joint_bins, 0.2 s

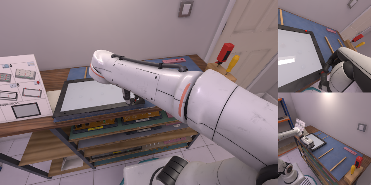R joints -32 -18 124 -63 92 63, 416 78 65, -10 -3 -99, 63 -78 -4, 0, tips 25 52 155, 26 79 157, 9 63 91, -14 60 82, -31 59 74. Torso joints 320. Base. Head -11 46. Camera 19 141 538, 68 -14 -72, -20 -98 0

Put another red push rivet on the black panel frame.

127 129 130 127 125 133 0 128 128 128 128 128 128 128 128 128 128 128 128 128 128 128 128 128 128 128 128 128
